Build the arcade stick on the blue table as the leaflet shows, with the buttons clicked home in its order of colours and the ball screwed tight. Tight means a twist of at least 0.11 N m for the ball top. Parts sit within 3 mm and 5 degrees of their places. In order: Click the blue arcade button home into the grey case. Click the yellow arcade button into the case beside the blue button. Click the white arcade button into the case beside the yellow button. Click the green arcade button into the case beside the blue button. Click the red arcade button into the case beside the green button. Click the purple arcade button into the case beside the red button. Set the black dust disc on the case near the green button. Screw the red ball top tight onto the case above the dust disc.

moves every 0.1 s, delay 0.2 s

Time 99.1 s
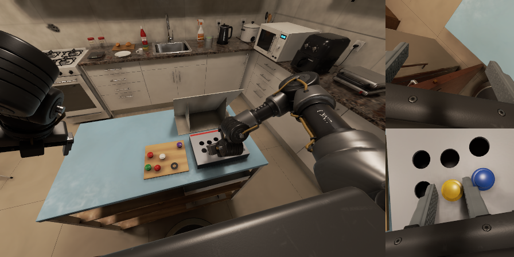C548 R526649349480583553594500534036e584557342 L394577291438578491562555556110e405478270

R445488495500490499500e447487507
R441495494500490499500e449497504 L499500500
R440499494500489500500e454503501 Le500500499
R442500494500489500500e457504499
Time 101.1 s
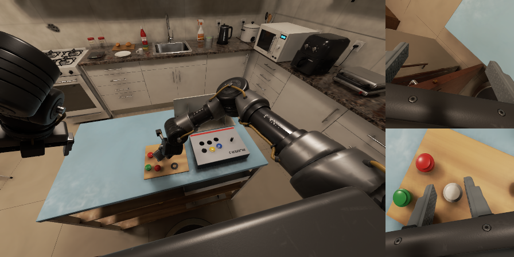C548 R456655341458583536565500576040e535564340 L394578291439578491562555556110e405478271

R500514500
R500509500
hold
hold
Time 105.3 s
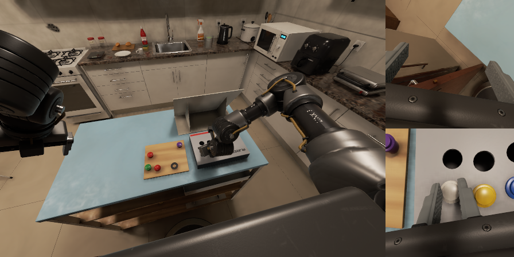C548 R515654348475583550590500544023e580562343 L394577291439578491562555556110e405478271

hold
R500505500
R500502500499500499513
R500501500
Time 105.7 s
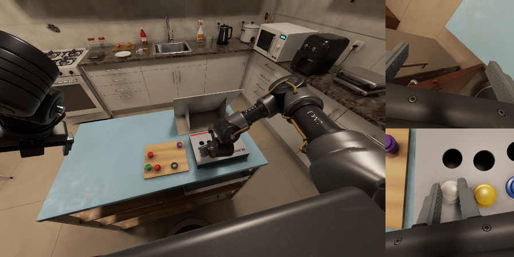C548 R515654348475582551590500544023e580562343 L394577291439578491562555556110e405478271

hold
R500499500
R500497499
R498486499
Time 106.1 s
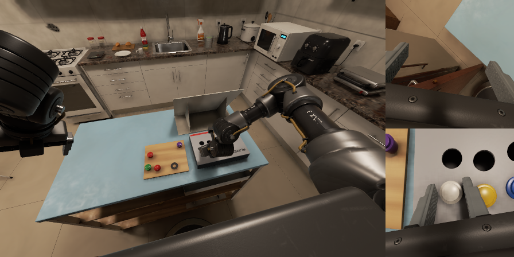C548 R515654347476583550590500544036e579562343 L394577291439578491562555556110e405477270

R493476498499499500504e485473504
R478473495500496500500
R462478489500493500500
R450487486500491500500
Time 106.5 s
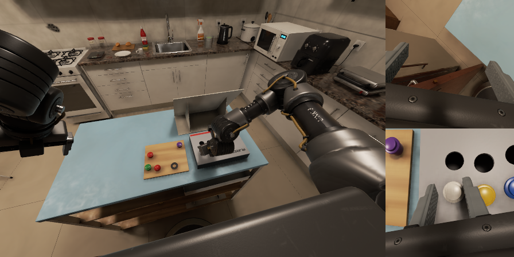C548 R513648347475583550589500545038e573554344 L394577291438578491562555556110e405478270

R445495485500490500500
R445500484500489500500
R445500484500489500500e454501496
R446500484500490500500
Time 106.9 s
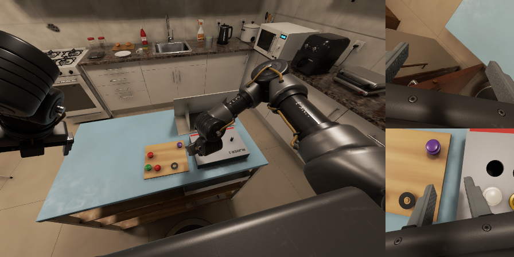C548 R493643341469583546583500556040e554553344 L394577291439578491562555556110e405478270

R445499484501490500500
R444499483500489500500
R445499484500489501500
R446500484500489501500e466504489
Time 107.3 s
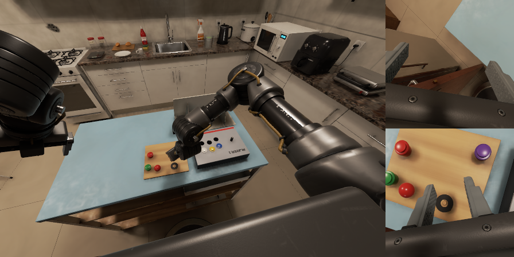C548 R471643335463583541574500568040e536554341 L394577291438578491562555556110e405478270

R446502484500489501500
R451510485500489500500
R458520487500488500500
R474525492501490501500
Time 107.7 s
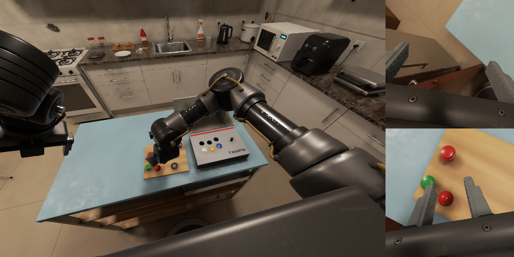C548 R448644328456583535562500578040e522557335 L394577291438578491562555556110e405478270

R489524497501493501500
R499516500
hold
hold
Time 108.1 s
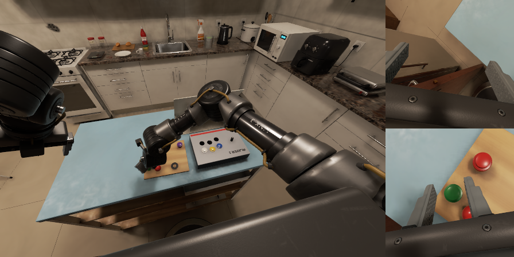C548 R439653325452583530552499585040e519564333 L394577291439578491562555556110e405478270

hold
hold
R500508500
R500515500
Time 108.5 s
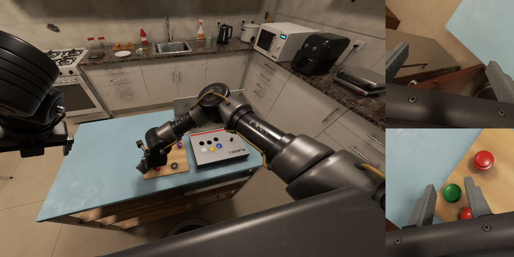C548 R439654325452582530552499585040e519565333 L394577291439578491562555556110e405478270

R501517500
R500514499
R500509499
hold
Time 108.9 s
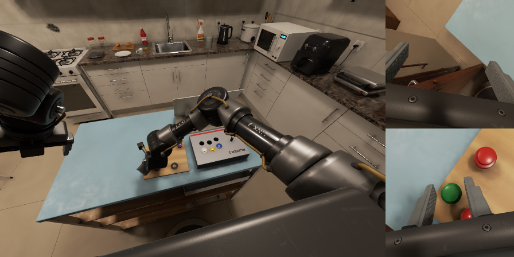C548 R439660325452583530552500585040e519569332 L394577291439578491562555556110e405478270

hold
R501500500499499500460
hold
R500499500500500500500
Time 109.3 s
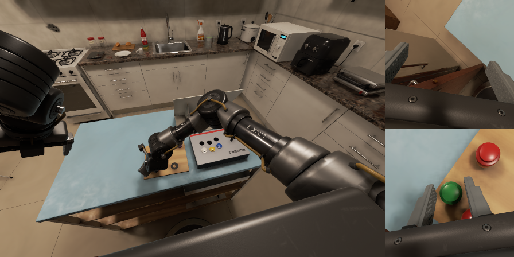C548 R439661325452583530552500585040e519570332 L394577291439578491562555556110e405478270

hold
hold
R500500500
hold
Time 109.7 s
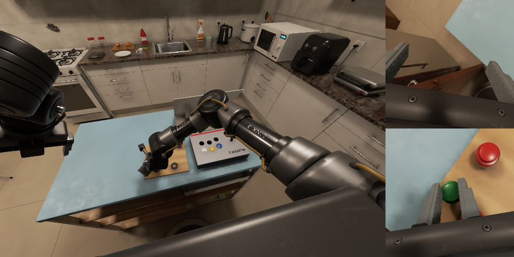C548 R439661325452583529552500586023e519570332 L394577291439578491562555556110e405478270

hold
R500487500
R501473500e499476504
R503458502e502466506
R508452503500501500500e507462508
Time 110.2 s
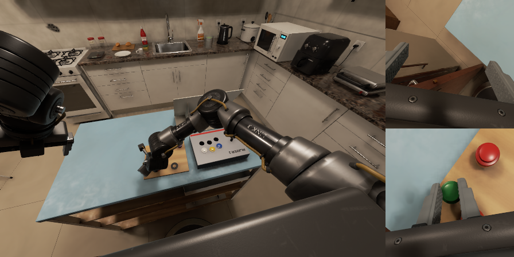C548 R439658325452583529552500585023e519566333 L394577291439578491562555556110e405478270

R522457510500505500500
R537468516500509500500
R547482522500511500500
R551493524500511500500
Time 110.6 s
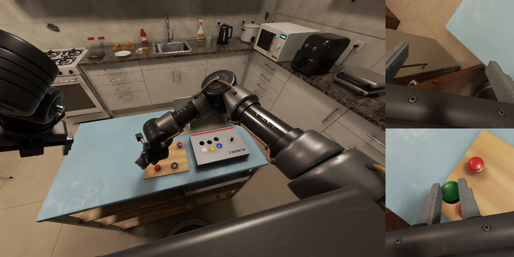C548 R445640328453582531555500583023e526552337 L394577291439578491562555556110e405478270

R553499525500512500500
R553500523500512500500e539492509
R553500523500512499500
R554500523500512499500
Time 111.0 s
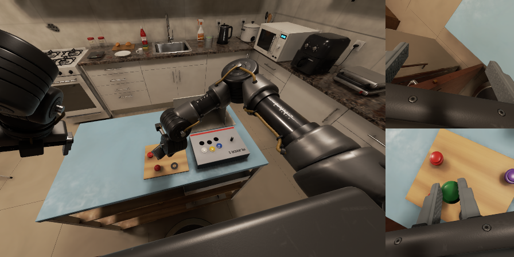C548 R465637337458582539568501573023e542549342 L394577291439578491562555556110e405477270

R553501523500511499500
R553500524500511500500
R554500524500512500500e545495501
R553500523500512500500
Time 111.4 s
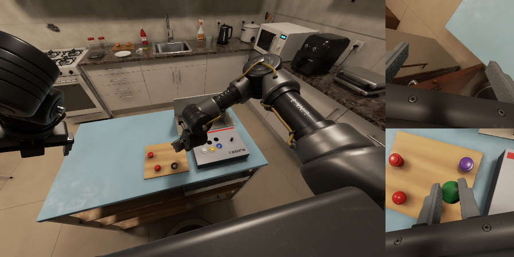C548 R487637347465582545579500561023e560548345 L394578291439578491562555556110e405478271

R553500522500512500500
R553500522500512500500
R553500523500511500500
R553501523500511500500e547499489
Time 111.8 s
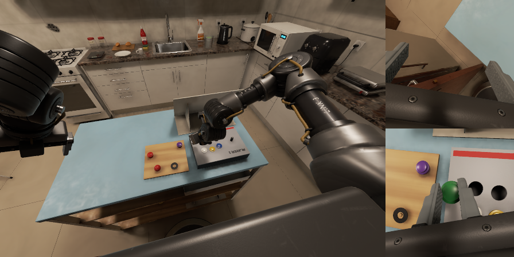C548 R509637356473582550588500547023e580547343 L394577291439578491562555556110e405478270

R549507521500512500500
R543513518500513499500
R528520512500510499500
R512522506500507500500
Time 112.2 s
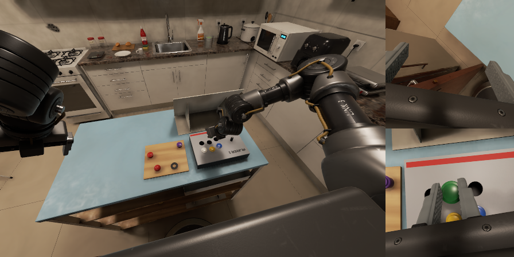C548 R529639365482583553595501532023e596548339 L394577291438578491562555556110e405478270

R503516501500504500500
hold
hold
hold
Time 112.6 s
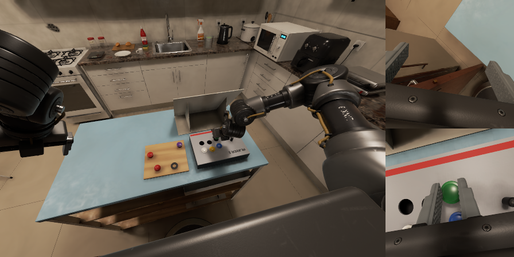C548 R535646367487583555597500523023e597553338 L394577291439578491562555556110e405477270

hold
R499504500
R499509500
R499511500
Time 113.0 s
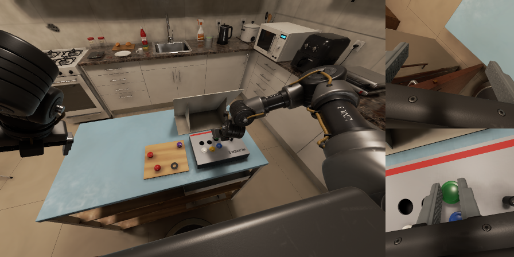C548 R535646367487583555597500523023e596553339 L394577291439578491562555556110e405478270

R500510500
R500511500
R500514499
R500516500e499510500
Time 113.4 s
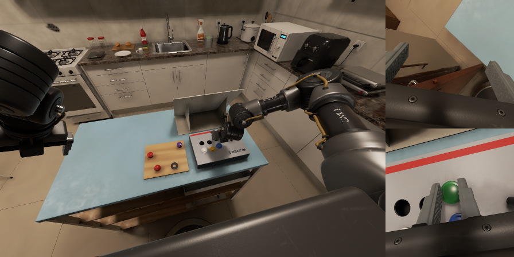C548 R534650367487583555597500523023e596557339 L394577291439578491562555556110e405478270

R500514501e499508500
R500510500e499506499
Re498505500
hold
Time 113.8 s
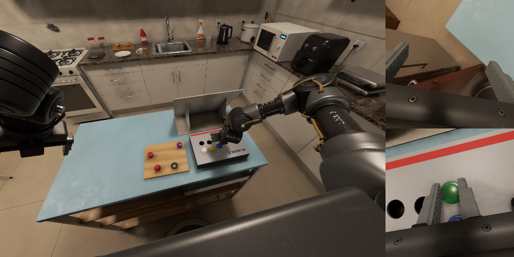C548 R534654368487582556597500523023e596560339 L394577291439578491562555556110e405478271

hold
hold
R500505500
R500502500498500500513
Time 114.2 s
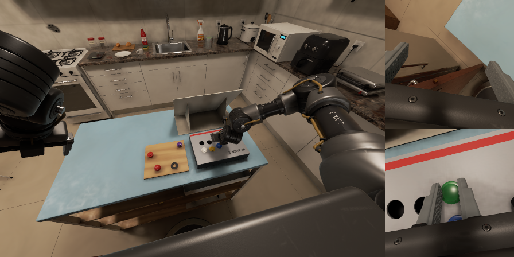C548 R535654368487582556597500523023e596559339 L394577291439578491562555556110e405478271

R499501500
hold
R500500500500500500500
R500496499
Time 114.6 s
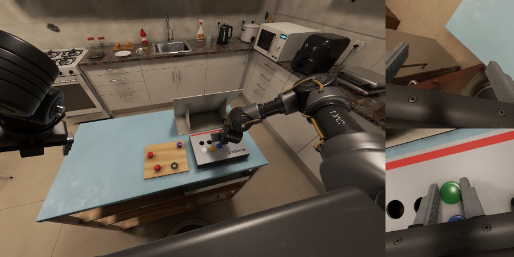C548 R534654367487583555597500523036e596559338 L394577291439578491562555556110e405478270

R498485498
R492473498500499500504
R475472495500496500500
R456478491500492500500e462482513
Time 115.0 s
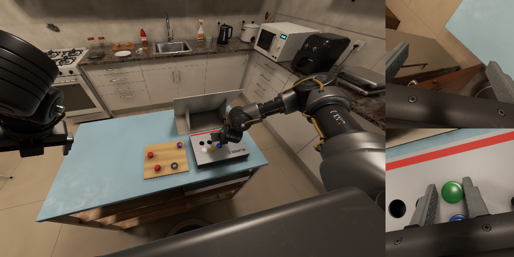C548 R534650367487582555597500523040e595555339 L394577291438578491562555556110e405478270

R444489487500489500500
R440496487500489499500
R439500486500489499500
R439500486500489500500
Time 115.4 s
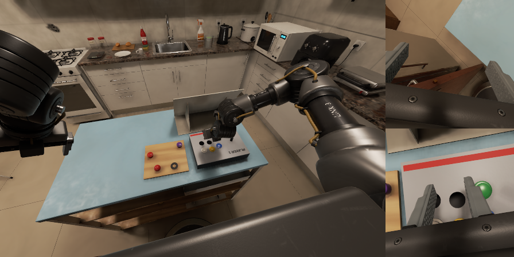C548 R516643363480582553594500535040e578551344 L394577291439578491562555556110e405478270

R440500485500489501500e452503502
R440499485500489501500e453502500
R441499486500489500500e454502498
R440500486500489500500e454503495
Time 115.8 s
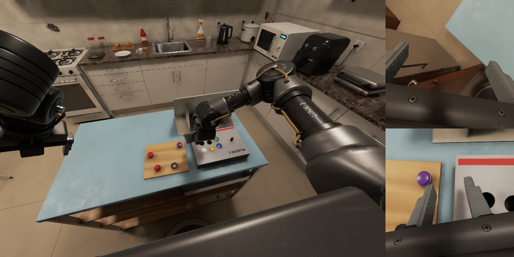C548 R491643357472582549587500548040e557553344 L394577291438578491562555556110e405478270

R440500486501488500500
R441500485501488500500
R440499485500489501500
R441501485500489501500
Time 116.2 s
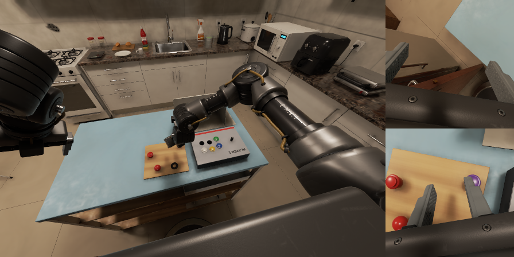C548 R467643351465582545578499562040e539554341 L394577291439578491562555556110e405477270

R444509486500488500500
R452518488500487500500e468514486
R469525493500489501500
R487526497500493501500
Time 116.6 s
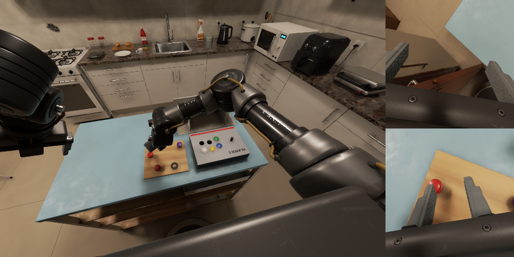C548 R443645346458583538567500574040e523559336 L394577291439578491562555556110e405477270

R498518499500496501500
hold
hold
hold
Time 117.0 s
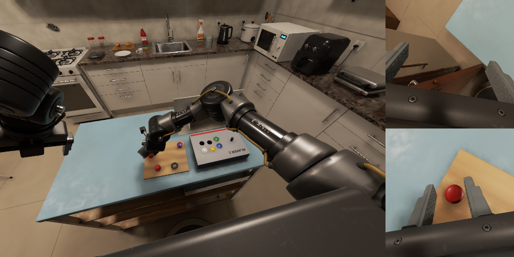C548 R437654344454582534560500580040e521564334 L394577291439578491562555556110e405478270

hold
R501508500
R501515501
R501518500
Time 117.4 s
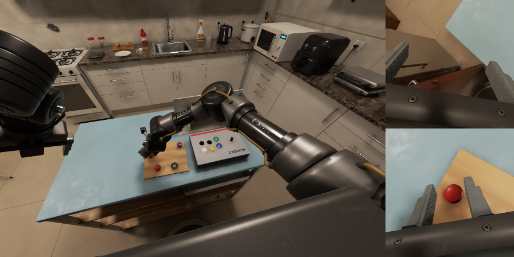C548 R437654344454582534560500580040e522565334 L394577291439578491562555556110e405478270

R500514500
R500509499
hold
hold
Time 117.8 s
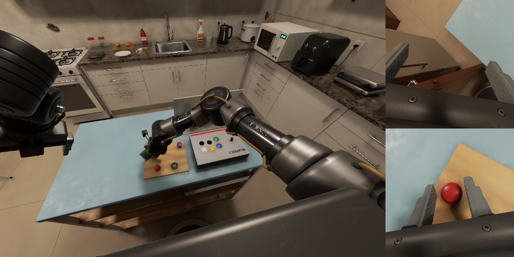C548 R438661344454582534560500580040e521569333 L394577291439578491562555556110e405478270

R501500500500500500460
hold
hold
hold
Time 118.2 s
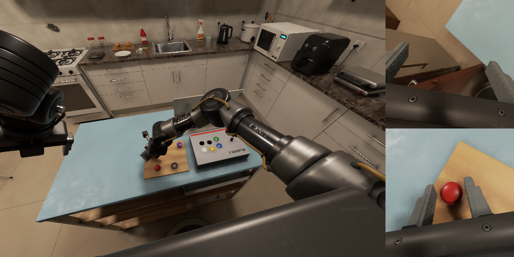C548 R438661344454582534560500580026e521569333 L394577291439578491562555556110e405478270

hold
hold
R500485500
R501469500
R505455501
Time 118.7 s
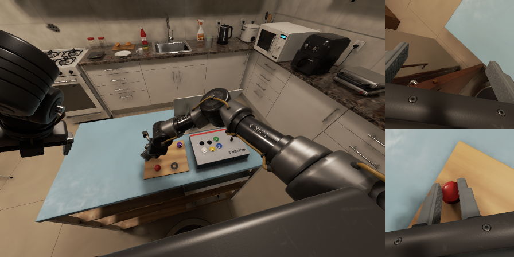C548 R438657344454582534560500580023e522568333 L394577291439578491562555556110e405478270

R512451502500501499500e510459509
R529457506500505499500
R544471509500509500500
R555485512500511500500
